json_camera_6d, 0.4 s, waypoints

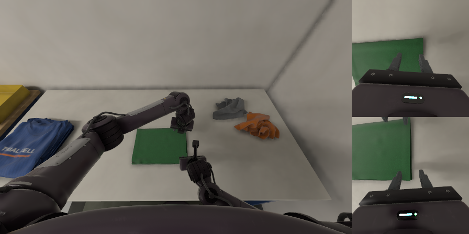R 65 204 668, -7 8 99, 100 -4 8, 46. L 22 74 763, -9 38 92, 99 17 2, 47. Base. Head 0 52. Camera 1510, 0 -61 -79
{"right": {"position": [0.065, 0.204, 0.668], "rotation": [-0.048, -0.996, 0.077, 0.996, -0.042, 0.078], "gripper": 0.046}, "left": {"position": [0.022, 0.074, 0.763], "rotation": [0.142, -0.908, 0.394, 0.986, 0.165, 0.025], "gripper": 0.047}, "base": [0.000, 0.000, 0.000], "head": [0.000, 0.907]}

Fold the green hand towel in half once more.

{"right": {"position": [0.049, 0.213, 0.684], "rotation": [0.073, -0.993, 0.092, 0.990, 0.083, 0.113], "gripper": 0.047}, "left": {"position": [0.044, 0.069, 0.795], "rotation": [0.031, -0.920, 0.391, 0.991, 0.081, 0.111], "gripper": 0.047}, "base": [0.000, 0.000, 0.000], "head": [-0.002, 0.907]}
